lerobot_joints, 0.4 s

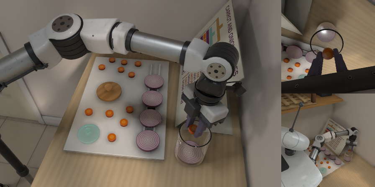R joints -45 104 95 62 70 96 -55, 846 133 154, -9 -7 -99, 61 -79 1, 27. Torso joints 606. Base. Camera 765 -260 717, -11 66 -75, 99 15 -1
{"j1.pos": -45.0, "j2.pos": 104.2, "j3.pos": 94.6, "j4.pos": 62.4, "j5.pos": 69.7, "j6.pos": 95.9, "j7.pos": -54.9, "grip.pos": 25, "t1.pos": 605.7, "forward.pos": 0.0, "left.pos": 0.0, "turn_left.pos": 0.0}

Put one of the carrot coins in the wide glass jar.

{"j1.pos": -45.9, "j2.pos": 100.5, "j3.pos": 96.9, "j4.pos": 65.3, "j5.pos": 72.0, "j6.pos": 91.5, "j7.pos": -56.0, "grip.pos": 16, "t1.pos": 605.7, "forward.pos": 0.0, "left.pos": 0.0, "turn_left.pos": 0.0}
